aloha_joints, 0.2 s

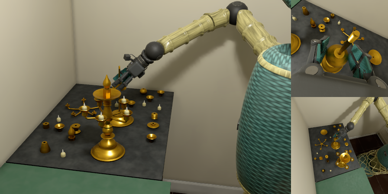R joints 122 53 52 118 63 37 55, 795 -182 202, 64 31 -70, 44 -90 0, 65. Torso joints 583. Camera 98 1031 772, 38 -83 -42, -90 -43 3
[2.128, 0.922, 0.908, 2.063, 1.107, 0.638, 0.967, 0.58, 0.583]

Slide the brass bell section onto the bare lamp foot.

[2.061, 0.922, 0.904, 2.065, 0.997, 0.621, 1.035, 0.50, 0.584]
